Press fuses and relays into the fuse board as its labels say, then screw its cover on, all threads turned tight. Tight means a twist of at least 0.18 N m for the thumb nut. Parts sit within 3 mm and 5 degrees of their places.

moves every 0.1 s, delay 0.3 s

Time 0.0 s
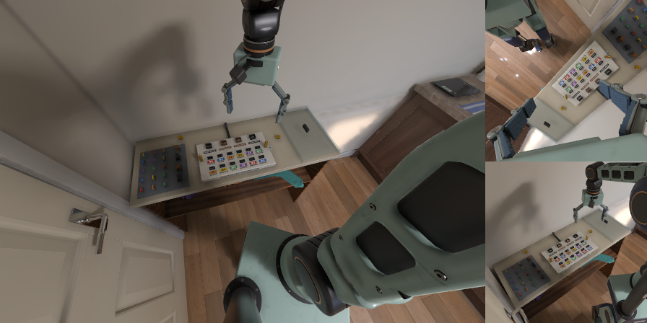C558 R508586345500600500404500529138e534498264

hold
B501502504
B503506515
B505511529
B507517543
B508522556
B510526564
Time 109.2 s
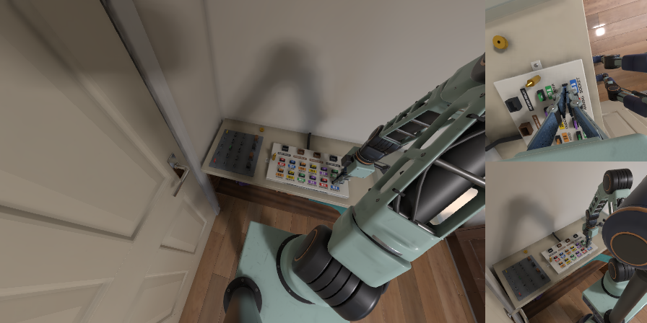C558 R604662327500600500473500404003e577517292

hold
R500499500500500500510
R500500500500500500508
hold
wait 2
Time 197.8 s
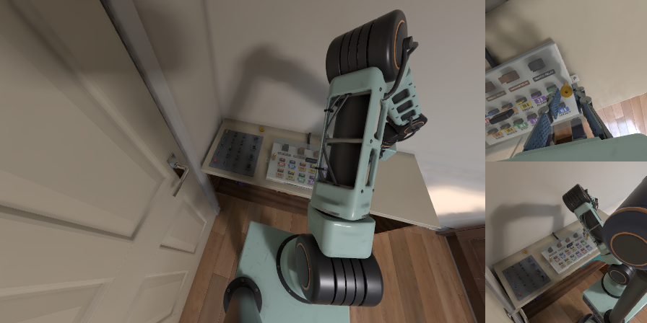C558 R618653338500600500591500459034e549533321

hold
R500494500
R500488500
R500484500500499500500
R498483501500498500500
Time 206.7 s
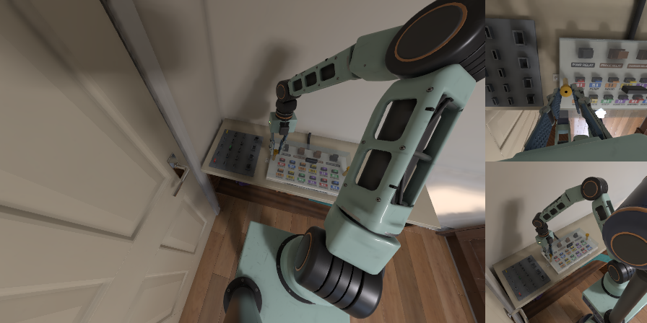C558 R538651361501599485600500502026e565526310

R500500501
hold
hold
R500500501500500500510
R500500501500500500509
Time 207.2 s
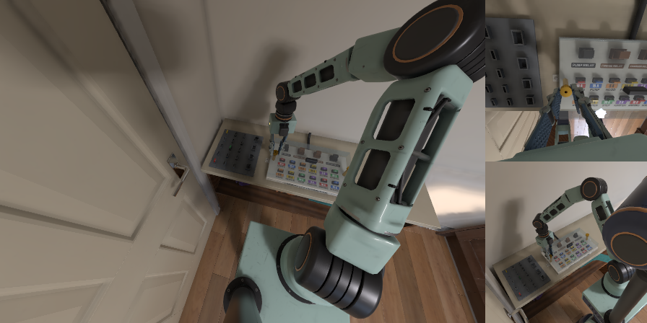C558 R538651361501599485600500502026e565526311

hold
hold
R500500499503500500500
R500500499509500500500
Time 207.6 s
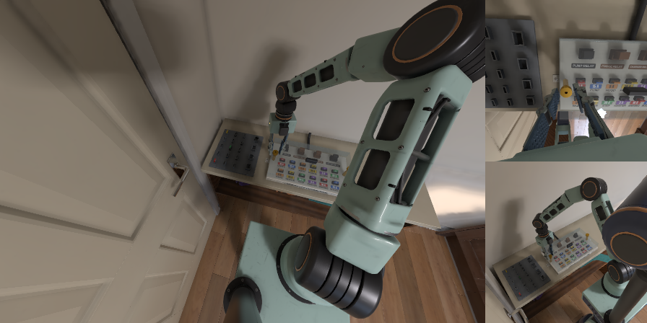C558 R538651361501599485600500502035e565526311

R500499498511500500500
R500498498509500501500
R500499499505500501500
R500500500502500500500
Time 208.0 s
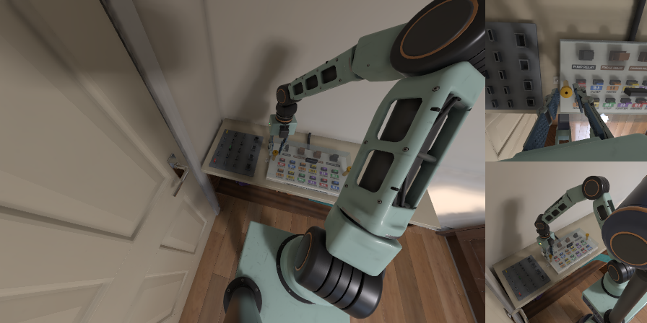C558 R538651361501600495600500502035e564522307

hold
hold
R500500500500500500487
hold
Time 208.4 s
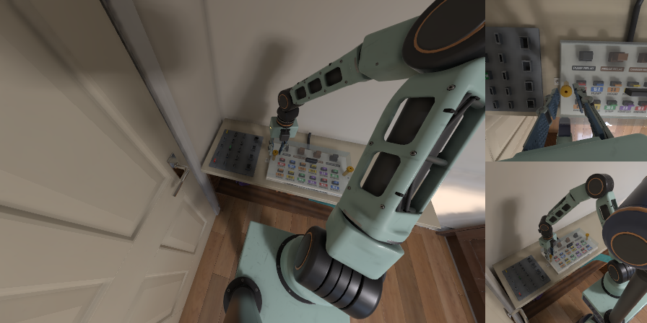C558 R538651360500600500600500502035e564520304

hold
hold
hold
hold
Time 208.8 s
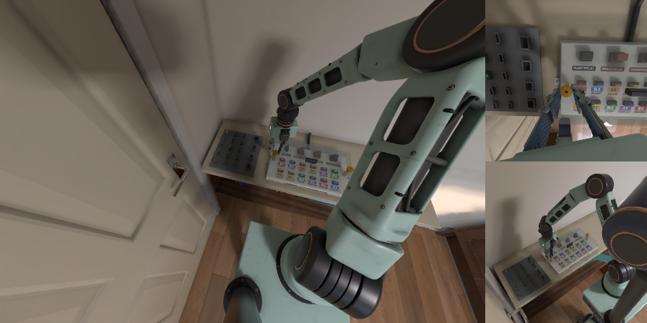C558 R538651360500600500600500502026e564520304

R500500500500500500495
R500501500
hold
hold
hold
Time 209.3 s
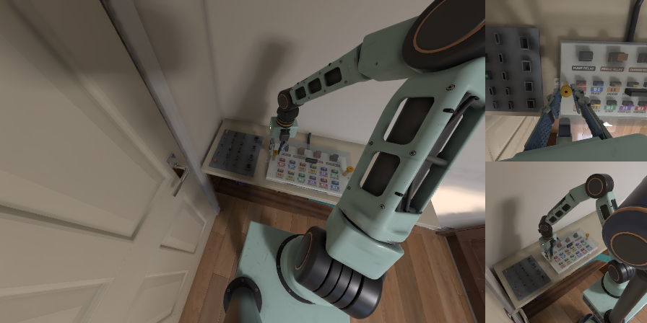C558 R538651360500600500600500502026e564520304

hold
R500501500500513500500
R500501500500527500500
R500501500500541500500
R500501500500551500500
R500502500499554500500
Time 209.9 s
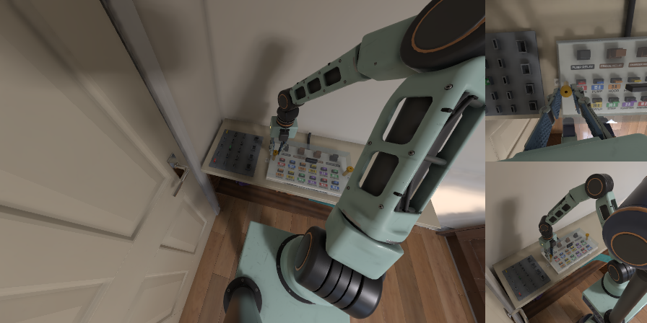C558 R538651361500600500599500483026e562519304

R500502500499555500500e478496501
R500502500500557500500
R500502500500557499500
R500502500499555500500
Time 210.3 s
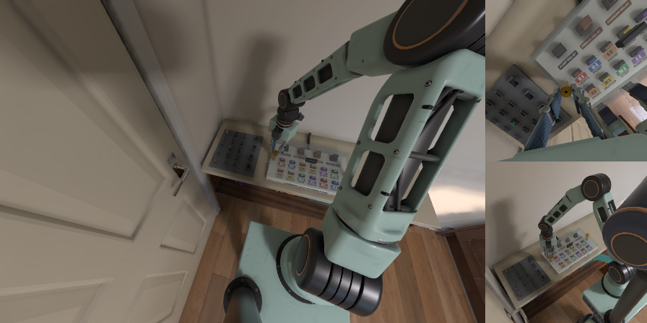C558 R538651361500600500557500418026e554517304

R500502499499556500500
R500502499499557500500
R500502499499556499500
R500502499499556500500
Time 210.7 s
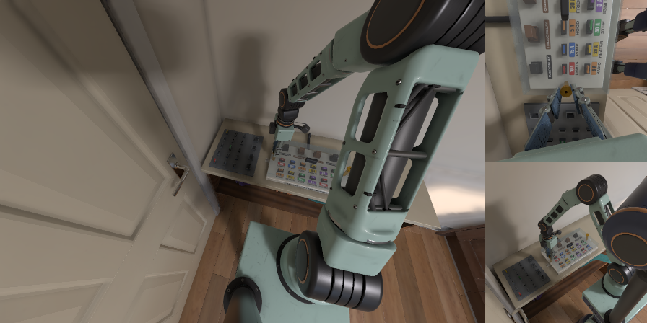C558 R538651361500600500477500403026e546515304

R500502499499556500500
R500502499499555500500
R500502499499556500500
R500502499500556500500
